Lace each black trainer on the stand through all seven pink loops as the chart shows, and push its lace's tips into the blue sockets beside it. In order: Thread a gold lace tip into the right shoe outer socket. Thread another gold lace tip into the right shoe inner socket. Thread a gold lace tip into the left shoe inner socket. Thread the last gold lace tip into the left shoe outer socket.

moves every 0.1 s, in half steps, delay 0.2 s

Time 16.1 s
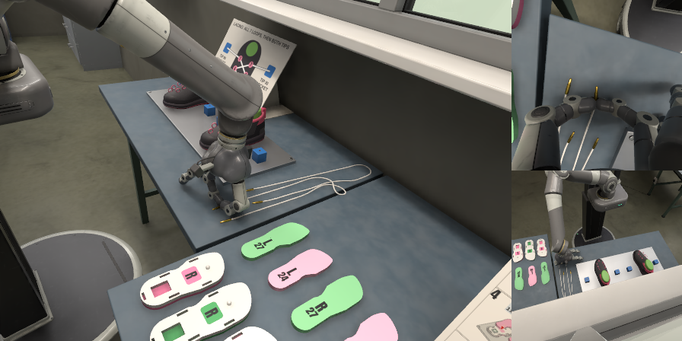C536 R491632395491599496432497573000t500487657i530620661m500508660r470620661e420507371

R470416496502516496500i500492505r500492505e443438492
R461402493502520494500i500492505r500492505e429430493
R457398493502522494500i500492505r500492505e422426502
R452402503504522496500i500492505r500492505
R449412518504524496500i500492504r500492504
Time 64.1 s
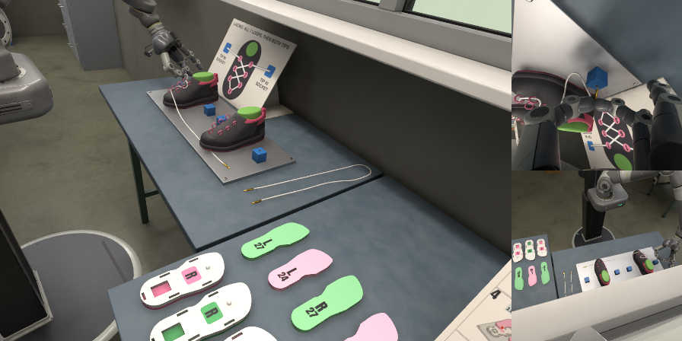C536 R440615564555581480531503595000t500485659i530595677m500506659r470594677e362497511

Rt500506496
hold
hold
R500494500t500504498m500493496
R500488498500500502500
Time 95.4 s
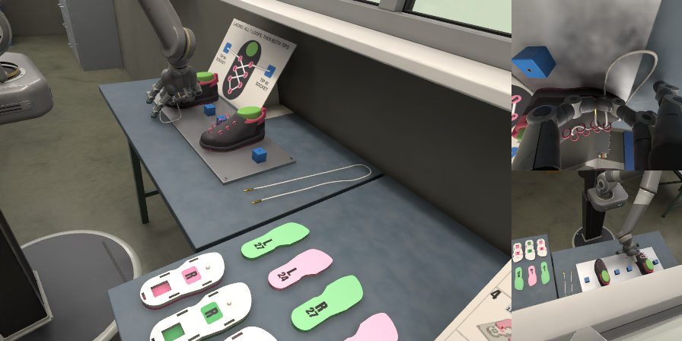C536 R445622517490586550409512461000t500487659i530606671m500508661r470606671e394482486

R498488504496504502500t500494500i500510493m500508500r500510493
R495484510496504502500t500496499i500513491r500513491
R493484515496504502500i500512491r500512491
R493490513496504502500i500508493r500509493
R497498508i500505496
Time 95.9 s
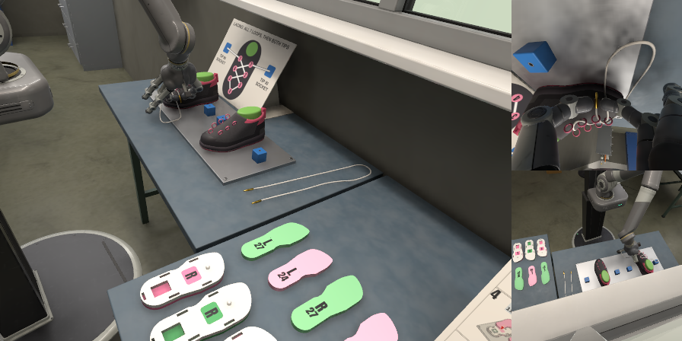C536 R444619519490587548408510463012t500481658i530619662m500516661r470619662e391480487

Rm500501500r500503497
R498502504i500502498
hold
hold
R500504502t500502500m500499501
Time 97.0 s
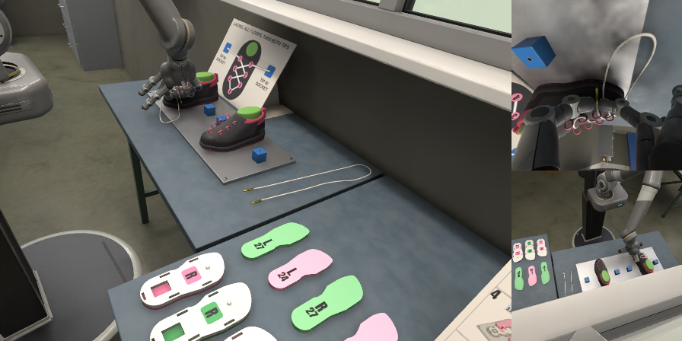C536 R444618520490588547407509464002t500486658i530624657m500512659r470624657e390480487

R498504502t500500501m500500501
R498502500t500501499i500499502m500497499r500499501
R500500498498500500500t500505497i500494505m500492496r500495505
R501498490494496498500t500507496i500493506m500489494r500493506
R505496482490494495500t500506496i500490508m500491495r500493506
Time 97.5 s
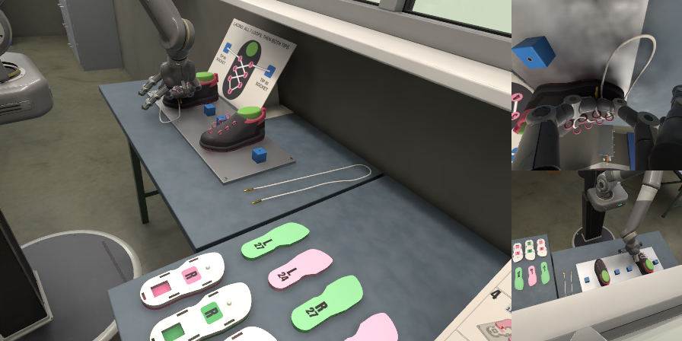C536 R443618519490588547407509464000t500487658i530625657m500509659r470624657e390480487

R508502473479488491500t500504497i500493505m500495497r500492506
R508512467469482490500t500503498i500496503m500496498r500492506
R507520463463478489500t500504497i500499501m500495497r500492506
R507520463463474487500t500505497i500501499m500494497r500492505
R506512472469464484500m500492496r500492505
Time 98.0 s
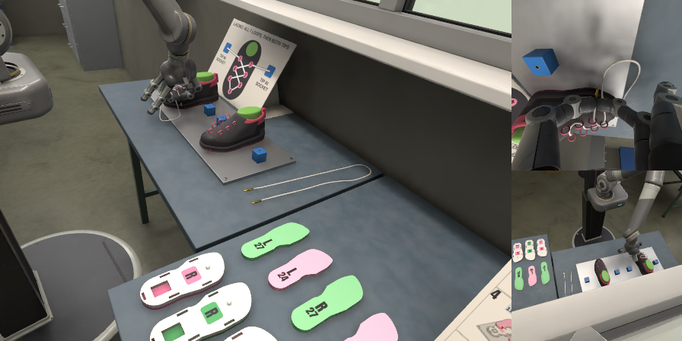C536 R445620512492595529413507452000t500487658i530608671m500509659r470613667e384481491

R503502482477452482500t500506496m500491495r500493504
R497490492488436477500t500507496i500496502m500490495r500493504
R492480503498422474500i500495503m500490494
R490474507500414474500t500508495i500494503r500496502
R491472509498414472500i500495503m500490494r500497501
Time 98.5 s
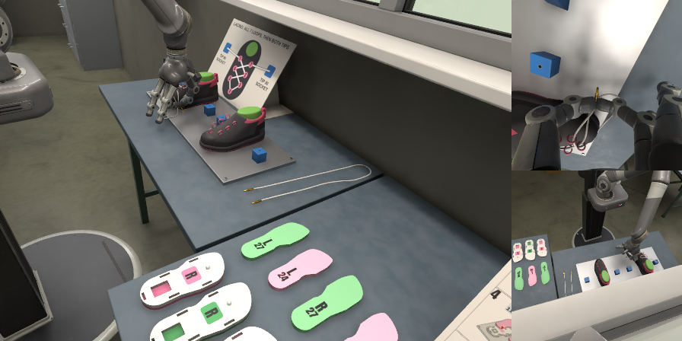C536 R446620507503600508446508416000t500487658i530607671m500508659r470602673e376478491

R491472511494414472500
R491472511492416471500i500496502m500490495r500497501
R491474511490416469500i500498501r500496501
R491474509484416469500
R491476515478418471500i500498501
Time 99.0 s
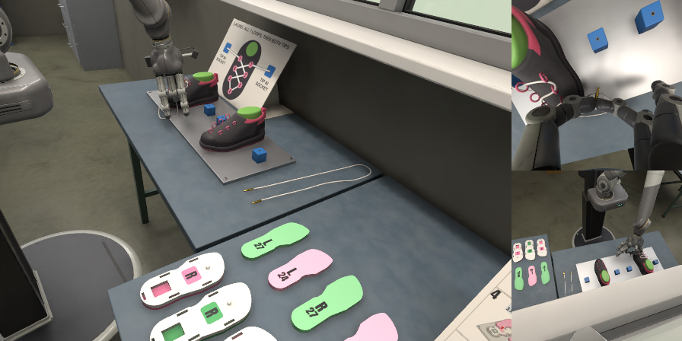C536 R444613509522597514530507405000t500487659i530600675m500508659r470597675e373466476

R491480521474420472500
R494484525468420472500
R494488527462420475500
R494490530456420477500
R496490532454422479500
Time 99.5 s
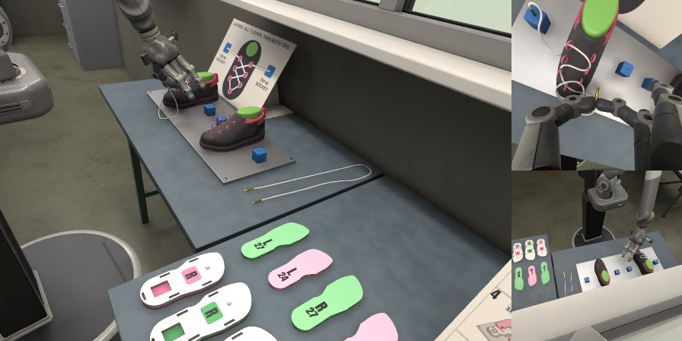C536 R442607515536592514587472459000t500487659i530598676m500508659r470594676e363465476

R498492534455424481500
R505496540455428483500
R509504539461442487500
R509512537469458492500
R506512524482476497500
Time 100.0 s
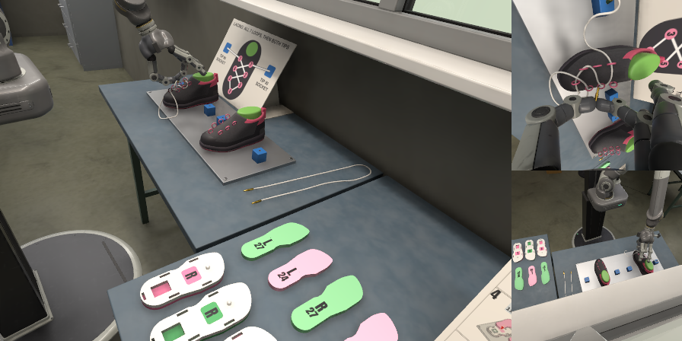C536 R442605524546589505579456542000t500487659i530597676m500508659r470594676e354471486

R503508512494492498500
R500504502
Rt500506496i500499500m500493497
R500500500500500500500t500504497m500496499
Rr500502500
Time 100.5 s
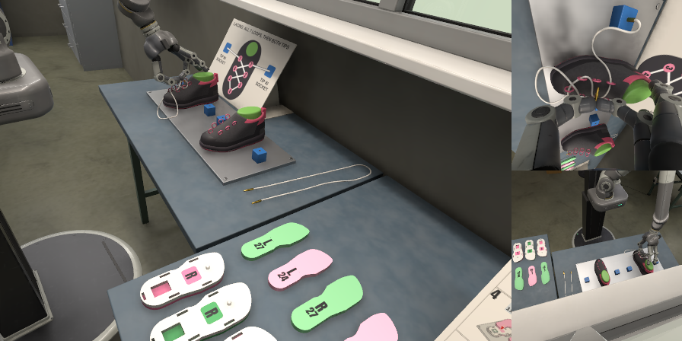C536 R443607529548588502570460559000t500487659i530597676m500508659r470594676e354474490

hold
Rr500502499
R496506500498498500500
R492510505496496500500
R491512513
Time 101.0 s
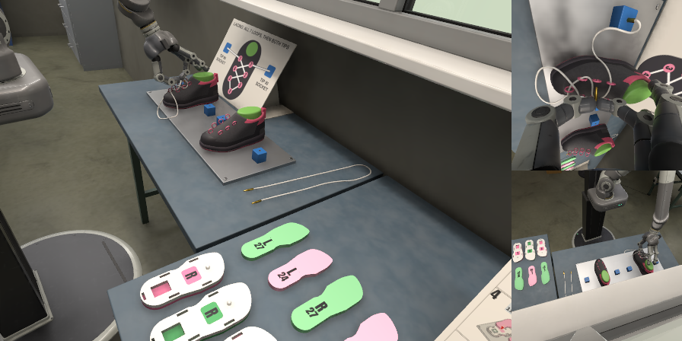C536 R443607529548588502570461559000t500487658i530596676m500509660r470596676e354474490

R493514519502498502500i500501499m500495497r500501500
R495510518506498502500
R497506514508500501500
R499504508506500502500
hold
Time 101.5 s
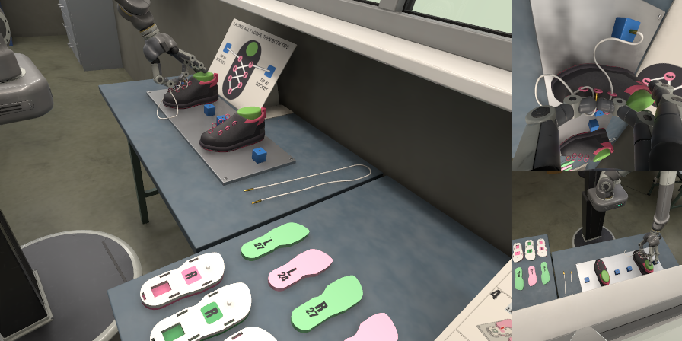C536 R441610533547588504569460561000t500487658i530597675m500509660r470597675e355476492

hold
hold
Rt500503498m500496498
R498498500t500501499m500498499
Rt500499500m500501500
R498496500t500498500m500502500
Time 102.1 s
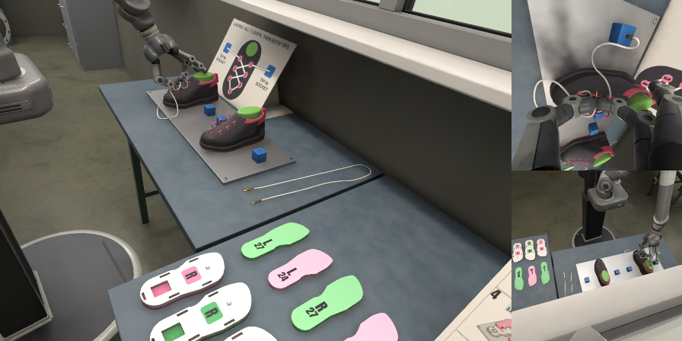C536 R441611534546588506569460560000t500487658i530597675m500509660r470597675e355475492

R498492500494500500500t500495500i500505498m500506500r500505498
R496490502488504501500t500494500i500514492m500508500r500515491
R493492509481514493500i500516490r500518489
R489498517477524484500i500516489r500516489
R487506521474530476500t500499500i500512491r500513491
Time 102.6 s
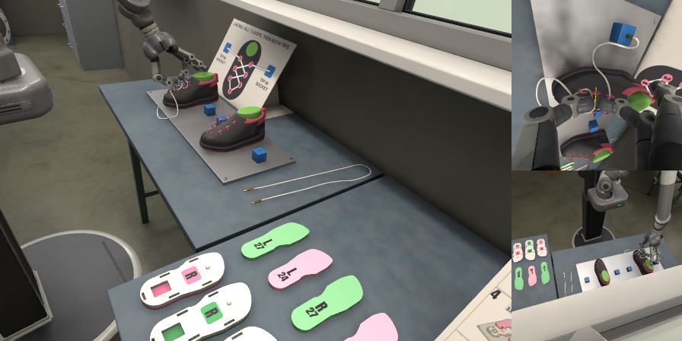C536 R440609534547589499571463560009t500482658i530605671m500515660r470606671e351478495

R489514521476530470500i500508494r500509493
R495524516478526468500i500506496r500506495
R499532512480522469500
R506530504486514479500i500504497r500504497
R512520495493506490500
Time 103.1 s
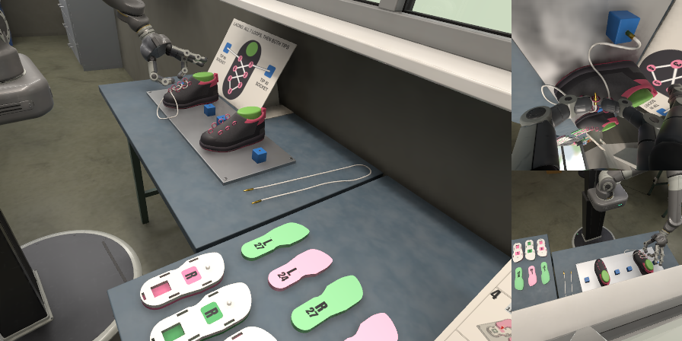C536 R438612538562572468576457549013t500481658i530622659m500517660r470622660e333506513

R510510493r500503497
R506504496
hold
hold
R502492498492504507500
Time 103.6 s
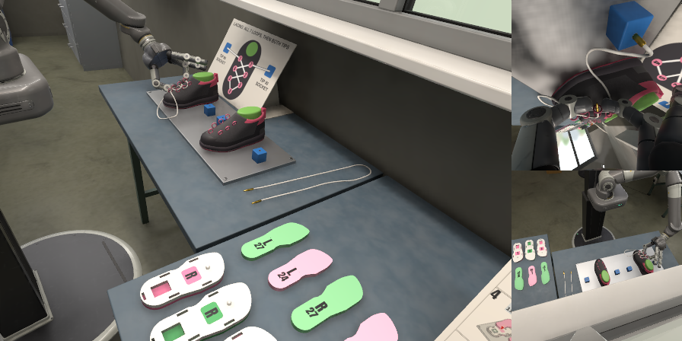C536 R440616538565566461575454548013t500481658i530624657m500517660r470625657e332512516

R502486500487506515500
R504490500489506515500
R504496498491506511500
R502500496494504506500
hold
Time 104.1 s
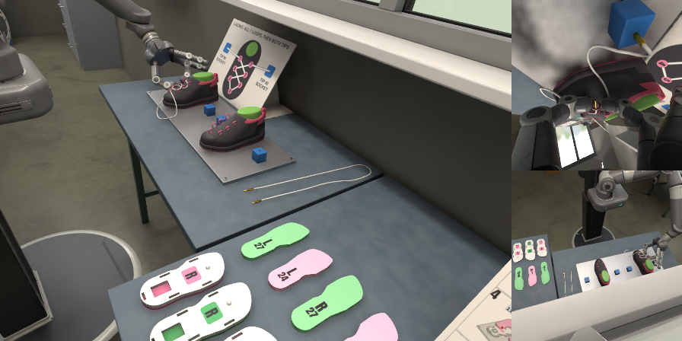C536 R440614538557568454580464548013t500481658i530625657m500517660r470625657e340511517

hold
Rt500500501m500499500
R502502496t500504500m500495500
R502504496
R504504496t500504500m500495500
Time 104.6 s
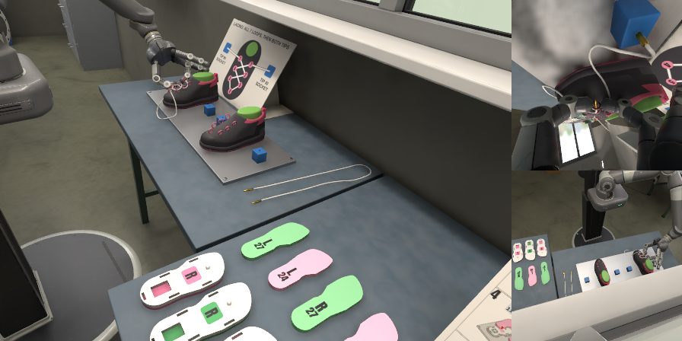C536 R440614537556568452582466547010t500482657i530625657m500516660r470625657e340511517

Rt500503501m500495500
Rt500503501m500495500
R502498498t500503501m500495500
R500498502498496496500t500504500m500495500
R497498508495490492500t500504500m500495500
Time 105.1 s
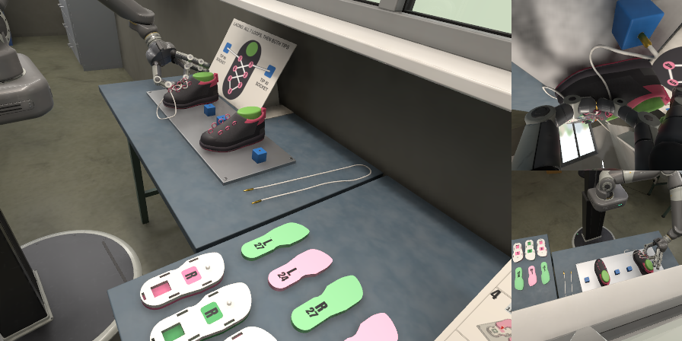C536 R440615537556568452582466547000t500487658i530625657m500509660r470625657e340511517

R493500515493486492500t500500499m500498499
R489504517494482496500t500503498i500497502m500493496r500497503
R491514513501478514500t500506496i500493506m500490493r500493506
R492522507510474533500t500508495i500493506m500488492
R498522500513478535500i500492506r500492506
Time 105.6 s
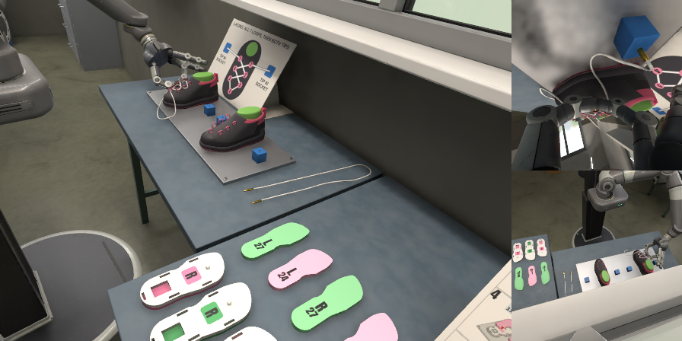C536 R438616541562566459574468560000t500488658i530622659m500507661r470623659e336511516

R498516500510484527500t500506496i500492506m500490494r500492506
R496510502507490516500t500504498i500492506m500494497r500492506
Rt500503498i500492505m500495497r500492505
Ri500496503r500496502
Ri500499500r500499500
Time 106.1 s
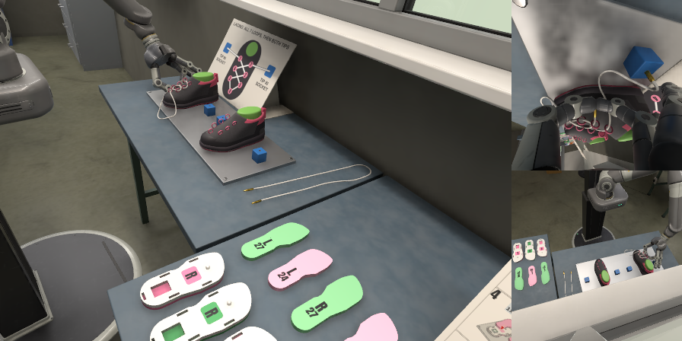C536 R437620542552581472570478568000t500489658i530610668m500506660r470610668e346499512

Ri500503498r500503498
hold
R502498498
hold
hold
hold
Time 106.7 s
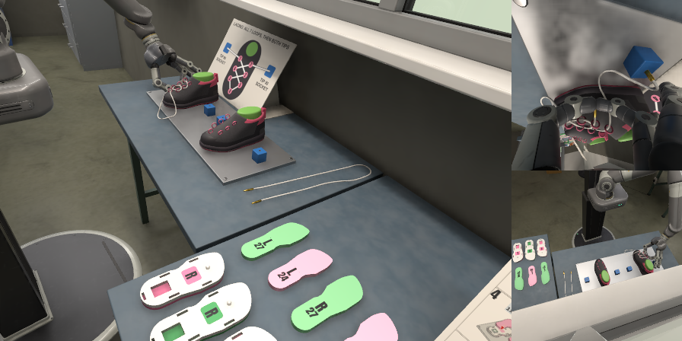C536 R437620541552581472571478567000t500489658i530611668m500506660r470611667e346499512

hold
R500500500t500502499m500497498
Rt500500501m500499500
R498498502t500498500m500502500
Rt500497500m500503500
R502494498500502504500t500495500m500505500
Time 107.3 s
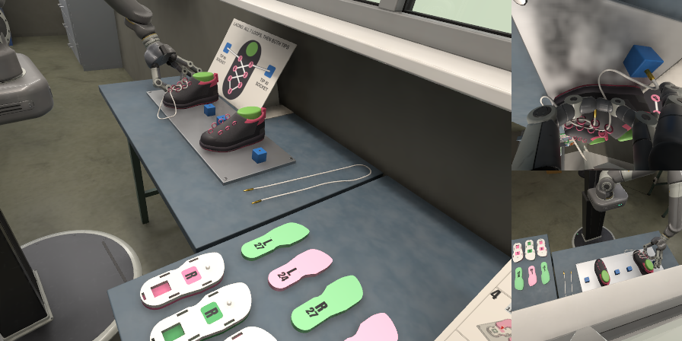C536 R437620541552581472571478567000t500488658i530611668m500507661r470611667e346499512

R505488492499502508500t500493500i500506496m500509500r500506496
R511486489499502510500t500495500i500510493r500510493
R511488487499502510500i500511492r500510492
R509494489499502508500i500508494r500508494
R508500493i500505496r500505496
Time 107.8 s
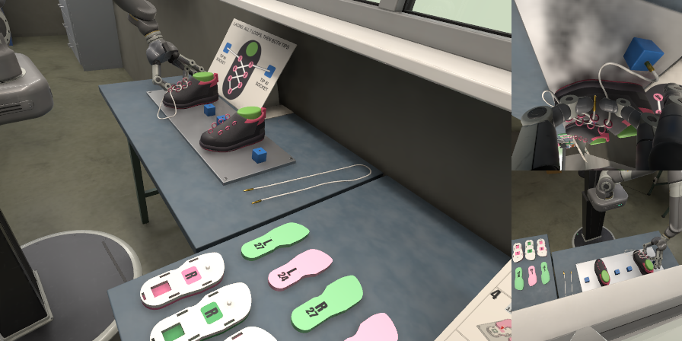C536 R439617539546584470573484566011t500482658i530619662m500516660r470619662e352495510

R504502496t500499500m500501500r500503497
Ri500502498r500501499
hold
Rm500502501r500504496
R502500498502500498500
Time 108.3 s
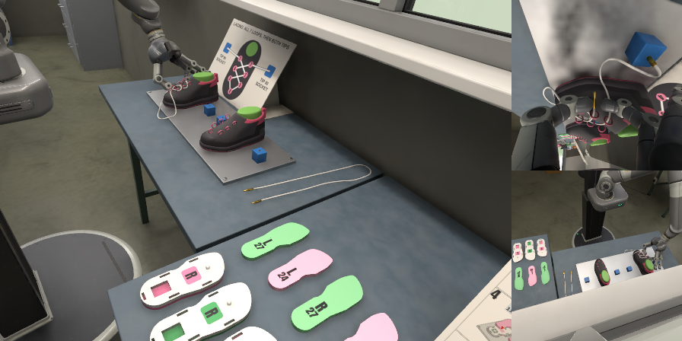C536 R439617539544584470573485566011t500481657i530624657m500516659r470621660e353495509

R500498498505498490500
R498494496511496479500t500499501m500502501
R497492492526506474500t500499501
R499492490540518475500
R501496490533520486500m500499500
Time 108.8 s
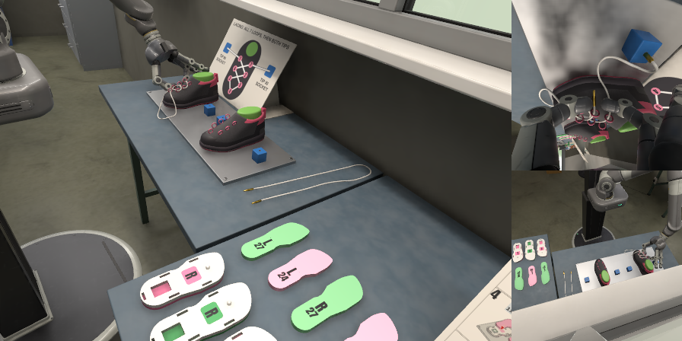C536 R439616538555581478571469563014t500481658i530625657m500518660r470622660e343494508

R503500492518516499500
R504502496508510503500
R504500496
R504500496500500500500
hold
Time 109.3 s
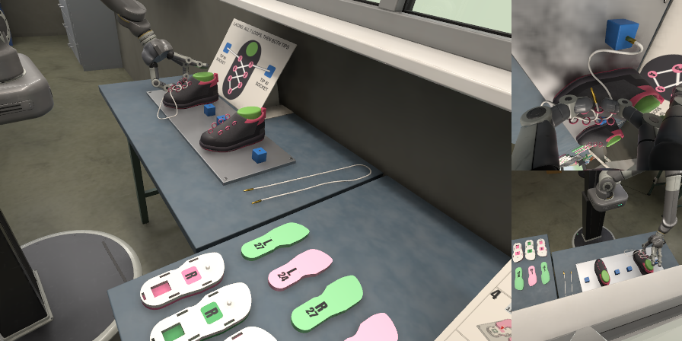C536 R439615537556581485577455546013t500481658i530625657m500517660r470622660e340493506

Rt500503501m500496500r500503497
R504504498t500504500m500495500
Rt500504500m500495500
Rt500504500m500495500
R506504498m500495500
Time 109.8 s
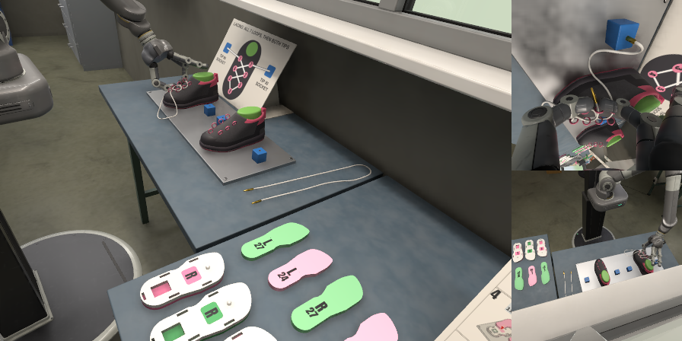C536 R439616537557581485576455546006t500483657i530625657m500513660r470621660e340493507

Rt500503501m500495500
Rt500503501m500495500
Rt500503501m500495500
R504502496t500501500m500497499
R504500498t500504498i500495504m500492496r500501499
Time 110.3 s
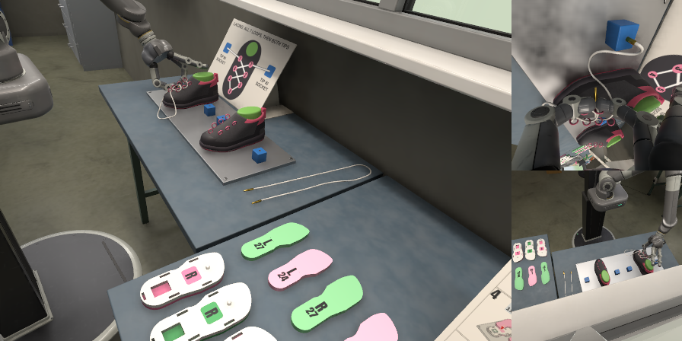C536 R439616538557581485576455547000t500486658i530625657m500508661r470621660e340493507

R500496498t500507496i500493506m500488493r500497503
R494492502502496498500i500493506m500487492r500493505
R485492511502492500500i500492506r500492506
R475498520502484502500t500508495i500492506r500492506
R470504526502478504500t500506497i500492506m500490494r500492505
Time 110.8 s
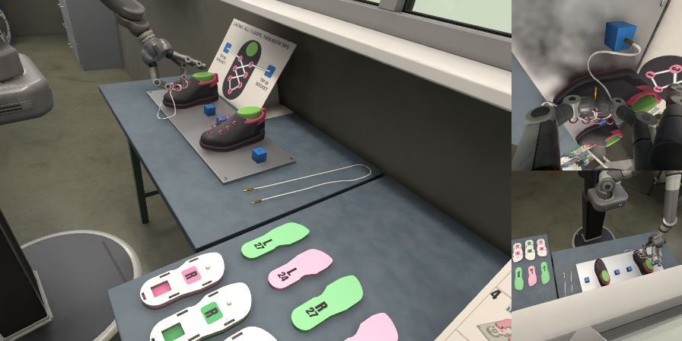C536 R438614539557581487575455548000t500486658i530617663m500507661r470614666e338492505

R466510528502474504500t500505497i500492505m500491495r500493505
R466510528506476504500t500506497i500492505m500490494
R473506522514490505500t500507496i500492505m500489493r500496502
R483500511525510506500i500492504m500488493r500501499
R496488500537538507500m500489493r500502499
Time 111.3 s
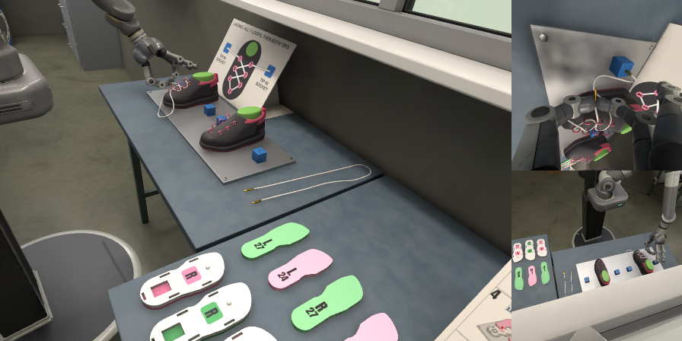C536 R429616546555583503566454559000t500486658i530605672m500507661r470605672e337488502

R505478490547562509500t500506497i500496502m500490494r500498501
R509474485553572510500t500506496i500496502m500489493r500497502
R509474483555576512500t500507496i500496502m500488493r500498501
R511474481555578514500t500508495m500487492r500499501
R511474481553578514500r500499500
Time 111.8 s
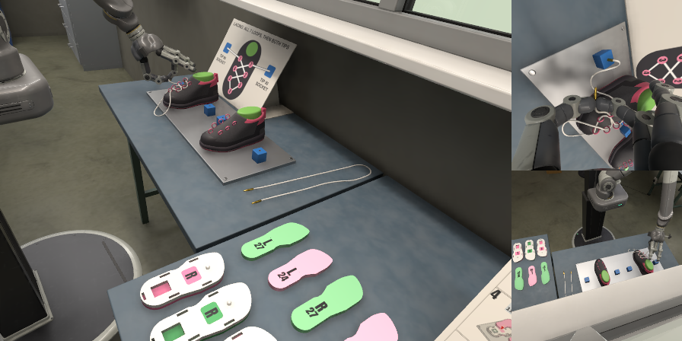C536 R430611544552585511585449490000t500486658i530597676m500507661r470604673e336483497

R511474483551576516500
R511476485551576516500i500499500r500503498
R513480485550578521500
R513486485546576525500
R517492485542576529500
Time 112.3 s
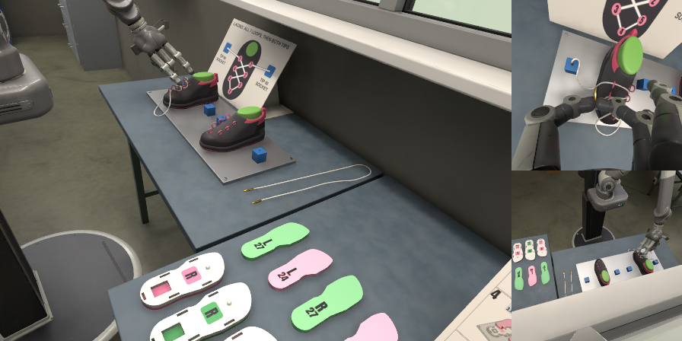C536 R433604540548586516551487415000t500486658i530594676m500507661r470603674e337477492

R515496487542578533500
R515496489538580533500
R517498489534580534500
R521500490532580534500
R528500492530578534500
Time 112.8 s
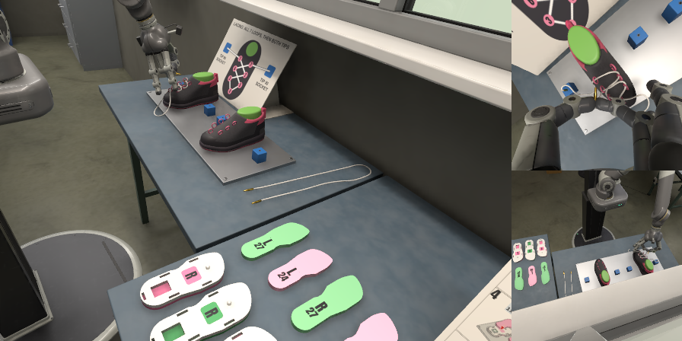C536 R437603536534592519473529408000t500486658i530594676m500507661r470606672e345476492

R533504492524566526500
R534510494515550519500
R522510496509530511500
R512508497504512504500
hold
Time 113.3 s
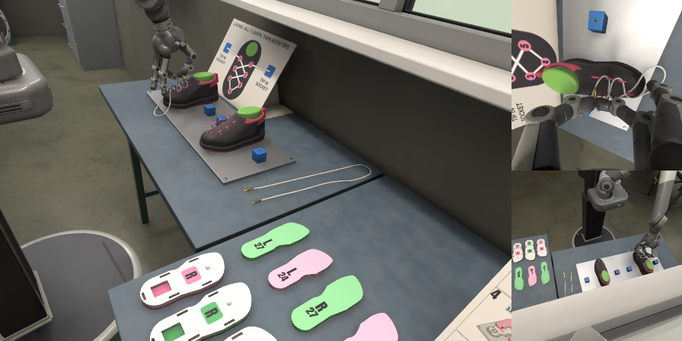C536 R444605535524595522423532445000t500486658i530594676m500507661r470606672e351481498

Rt500506497m500490494
R500500500t500504498m500493496
Ri500501499r500503498
R502500498502500502500i500502499
R506500494507502510500i500503499
